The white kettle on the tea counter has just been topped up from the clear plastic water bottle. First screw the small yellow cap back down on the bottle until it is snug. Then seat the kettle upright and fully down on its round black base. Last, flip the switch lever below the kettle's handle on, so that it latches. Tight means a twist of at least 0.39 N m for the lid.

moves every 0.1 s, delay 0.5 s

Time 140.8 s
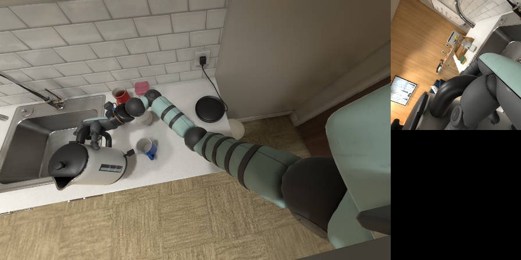C568 R395611283465497406407516534059t515462607i521535573m505538570r489532565l477521568e501621291

R499497500497500498500
R500497501
R501495505497502498500
R503494509497504499500
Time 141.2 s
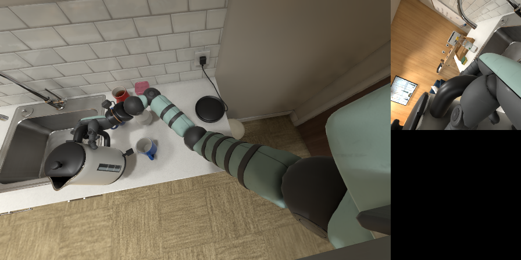C568 R395608283465496406407516534059t515462607i521535574m505538570r489532565l477521568e500621291

R506492513497505499500
R508490518498506498500
R511489522498507498500
R513489526497509499500
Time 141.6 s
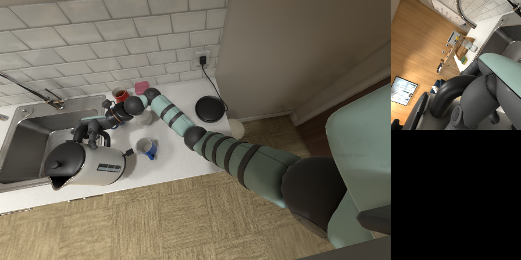C568 R395608283465496406407517534059t515462607i521535574m505538570r489532565l477521568e501621291

R514490527497510499500
R513491527497510499500
R512493524497509500500
R510495520498507500500
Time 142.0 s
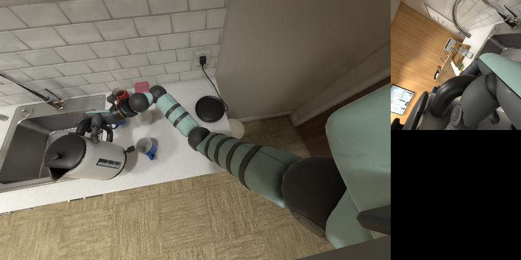C568 R398605290457495410411517542059t515462607i521535573m505539570r489532565l477521568e504623291

R507497515498506499500
R504496511497504499500
hold
R499497501497501500500
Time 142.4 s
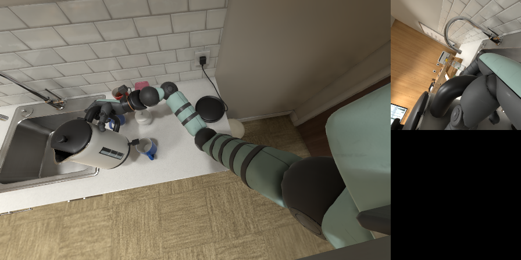C568 R404602302444494417418517554059t515462607i521535573m505539570r489532565l477521568e511627292

hold
hold
hold
hold
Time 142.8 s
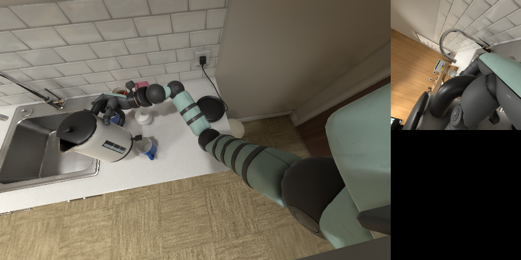C568 R407602308438494422422517560059t515462607i521535573m505539570r489532565l477521568e515629292

R498497501
R497497501
hold
hold
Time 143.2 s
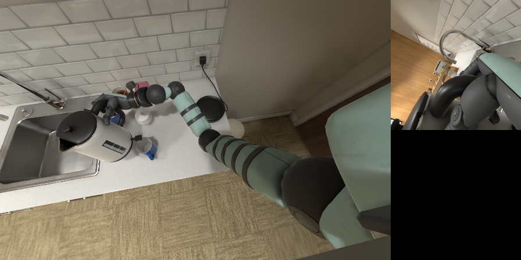C568 R407602308438494422422517561059t515462607i521535573m505539570r489532565l477521568e515629291

hold
B499500500
B494500500
B484501500
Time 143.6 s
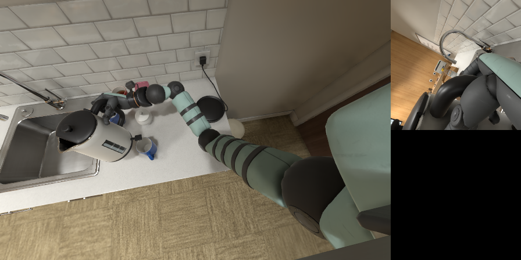C568 R407601308438494422422517561059t515462607i521535573m505539570r489532565l477521568e515629291

B474501500
B464500500
B456500500
B449500500
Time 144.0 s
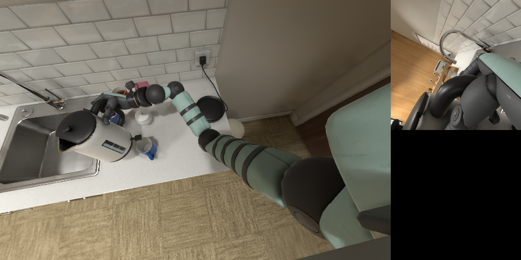C568 R407601308438494422422517561059t515462607i521535573m505539570r489532565l477521568e514629291

B443501500
B439501500
B435501501
B433500501
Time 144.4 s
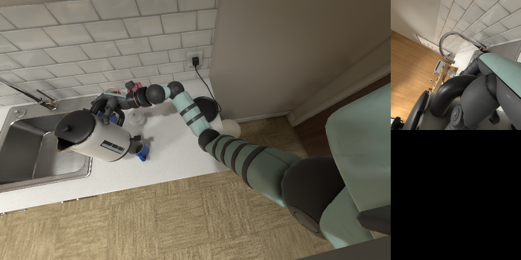C568 R407601308438494422422517561059t515462607i521535573m505539570r489532565l477521568e512629291

B433500500
B435501500
B438501500
B442501500
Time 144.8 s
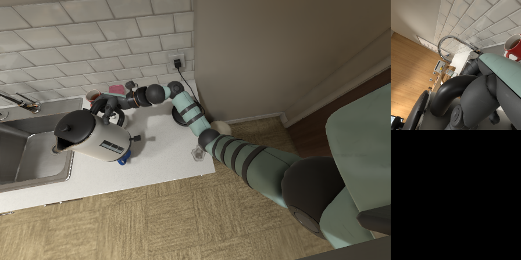C568 R407601308438494422422517561059t515462607i521535573m505539570r489532565l477521568e511629291

B448500500
B455500500
R498497500497500500500 B462500500
B471501500
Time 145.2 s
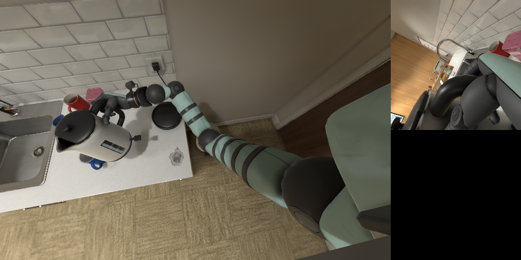C568 R407601308438494422422517561059t515462607i521535573m505539570r489532565l477521568e515629291

R498497500 B481501500
B490500500
hold
hold
